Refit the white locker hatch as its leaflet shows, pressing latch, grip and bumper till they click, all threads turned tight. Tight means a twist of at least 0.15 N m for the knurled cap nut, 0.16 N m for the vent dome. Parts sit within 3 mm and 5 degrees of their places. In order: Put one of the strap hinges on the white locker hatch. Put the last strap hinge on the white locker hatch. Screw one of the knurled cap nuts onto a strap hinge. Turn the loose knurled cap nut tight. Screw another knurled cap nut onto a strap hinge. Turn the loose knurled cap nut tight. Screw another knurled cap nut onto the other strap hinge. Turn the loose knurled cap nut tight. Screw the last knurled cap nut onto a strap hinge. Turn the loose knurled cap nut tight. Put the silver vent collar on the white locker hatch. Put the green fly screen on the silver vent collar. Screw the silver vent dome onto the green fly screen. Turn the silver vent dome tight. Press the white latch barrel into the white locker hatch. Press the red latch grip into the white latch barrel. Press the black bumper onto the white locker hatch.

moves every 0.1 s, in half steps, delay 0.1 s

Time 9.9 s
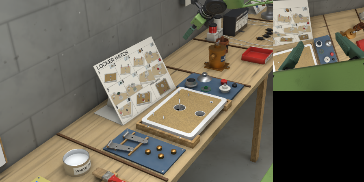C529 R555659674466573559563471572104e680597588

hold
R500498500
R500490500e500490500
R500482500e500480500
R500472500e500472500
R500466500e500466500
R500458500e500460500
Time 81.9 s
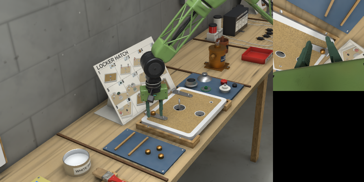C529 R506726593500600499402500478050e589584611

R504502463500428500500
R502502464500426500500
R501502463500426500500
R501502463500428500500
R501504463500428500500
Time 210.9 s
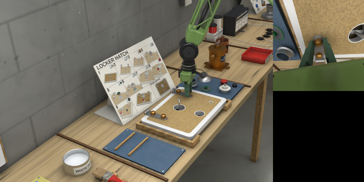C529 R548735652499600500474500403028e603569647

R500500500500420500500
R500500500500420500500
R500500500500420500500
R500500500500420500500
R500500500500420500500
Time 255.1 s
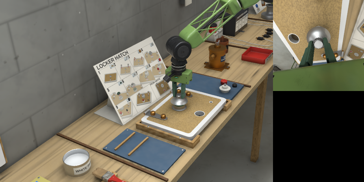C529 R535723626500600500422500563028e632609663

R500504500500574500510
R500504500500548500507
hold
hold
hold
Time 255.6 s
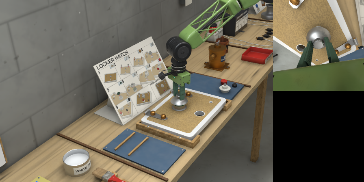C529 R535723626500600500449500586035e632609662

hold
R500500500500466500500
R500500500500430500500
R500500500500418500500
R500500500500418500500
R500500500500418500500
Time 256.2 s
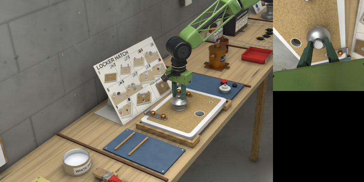C529 R535723626500600500415500553035e632609662

R500500500500416500500
R500500500500416500500
R500500500500418500500
R500500500500418500500
R500500500500418500500
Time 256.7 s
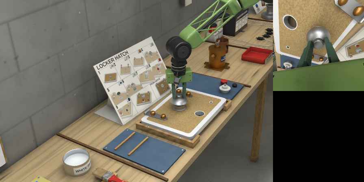C529 R535723626500600500402500478035e632609662

R500500500500418500500
R500500500500418500500
R500500500500416500500
R500500500500416500500
R500500500500418500500
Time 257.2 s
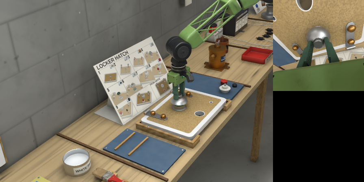C529 R535723626500600500446500416035e632609662

R500500500500418500500
R500500500500418500500
R500500500500418500500
R500500500500418500500
R500500500500416500500
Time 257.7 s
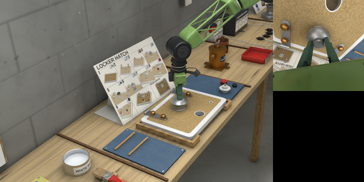C529 R535723626500600500520500402035e632609663

R500500500500416500500
R500500500500418500500
R500500500500418500500
R500500500500418500500
R500500500500418500500
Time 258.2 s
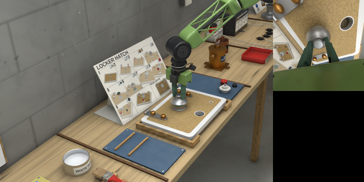C529 R535723626500600500583500444035e632609663

R500500500500418500500
R500500500501416502500
R500500500501416502500
R500498500500418500500
R500500500500418500500
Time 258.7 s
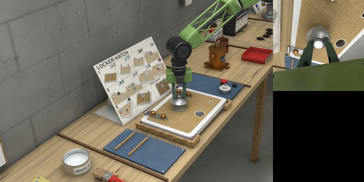C529 R535723626500600500598500519035e632609662

R500500500500418500500
R500500500500426500489
R498500501500454500500
R500500500
hold
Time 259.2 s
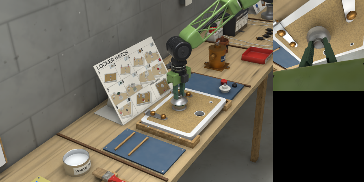C529 R535723626500600500571500570029e632609663

R500500500500508500500
R500500500500538500494
R500500500500568500500
R500500500500582500500
R500500500500584500500
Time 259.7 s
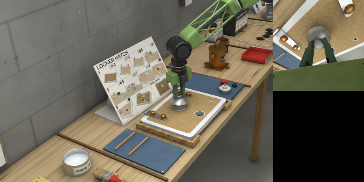C529 R535723626500600500591500542028e632609662

R500500500500582500500
R500500500500582500500
R500500500500582500500
R500500500500582500500
R500500500500584500500
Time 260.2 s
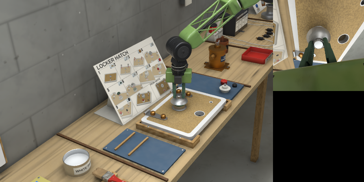C529 R535723626500600500594500467028e632609662

R499500498500584500500
R499500498500582500500
R500500500500582500500
R500500500500582500500
R500500500500584500500
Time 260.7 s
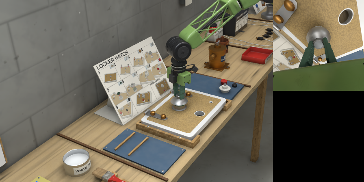C529 R535723626500600500544500410028e632609662

R500500500500584500500
R500500500500582500500
R500500500500582500500
R500500500500582500500
R500500500500582500500
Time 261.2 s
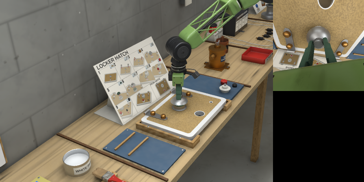C529 R535723626500600500468500405028e632609662

R500500500500584500500
R500500500500584500500
R500500500500582500500
R500500500500582500500
R500500500500582500500
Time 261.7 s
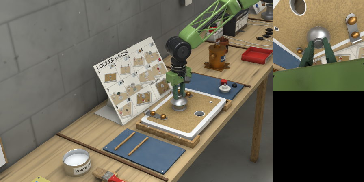C529 R535723626500600500411500455028e632609663

R500500500500582500500
R500500500500584500500
R500500500500584500500
R500500500500582500500
R500500500500582500500
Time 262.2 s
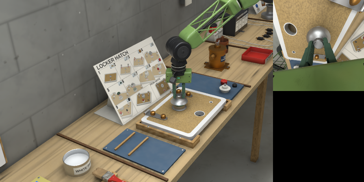C529 R535723626500600500405500530028e632609663

R500500500500582500500
R500500500500582500500
R500500500500574500510
R500500500500542500507
hold
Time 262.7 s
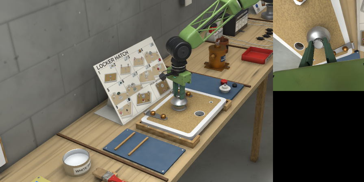C529 R535723626500600500447500585028e632609663

R500500500500502500500
hold
hold
hold
hold
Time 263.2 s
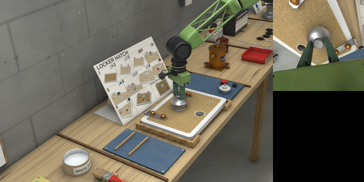C529 R535723626500600500449500586036e632609663

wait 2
R500500500500464500500
R500500500500430500500
R500500500500418500500
R500500500500418500500
R500500500500418500500
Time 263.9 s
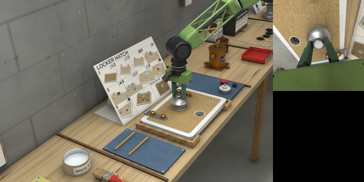C529 R535723626500600500411500546036e632609663

R500500500500418500500
R500500500500418500500
R500500500500416500500
R500500500500416500500
R500500500500418500500
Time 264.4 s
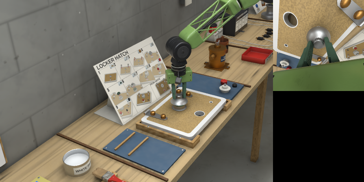C529 R535723626500600500405500470036e632609663

R500500500500418500500
R500500500500418500500
R500500500500418500500
R500500500500418500500
R500500500500416500500
